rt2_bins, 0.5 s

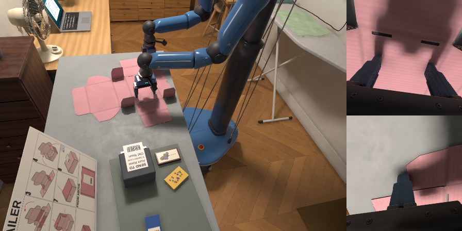R 394 -185 12, 0 -1 -100, -7 100 -1, 0. L 482 73 16, 1 -13 -99, 100 6 0, 85. Base. Camera 649 909 833, -25 -60 -76, -95 30 7

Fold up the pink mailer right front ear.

0 128 137 151 128 128 128 255 128 128 128 128 128 128 22 128 128 128
